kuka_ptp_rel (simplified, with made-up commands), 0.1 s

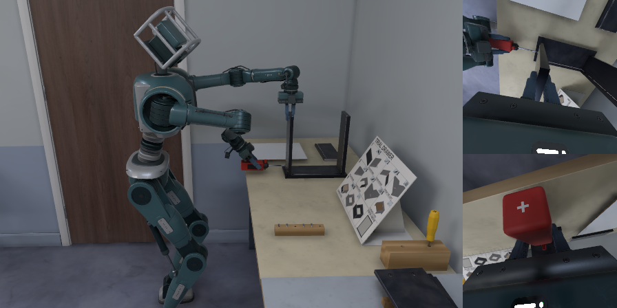R joints 78 -11 -119 86 37 -78 -62, 442 109 51, 67 0 -74, 1 100 1, 42. L joints 94 16 -82 57 -91 99 131, 586 112 286, 1 -2 -100, 100 -1 1, 15. Torso joints 402. Base. Camera 258 -1728 829, 3 93 -36, 100 -3 -1

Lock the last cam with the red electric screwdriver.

R: PTP_REL {A1 -0.01, A2 -0.01, A3 0.03, A4 -0.24, A5 0.03, A6 0.17, A7 -0.17}
R: GRIP(32.0)
L: GRIP(0.3)
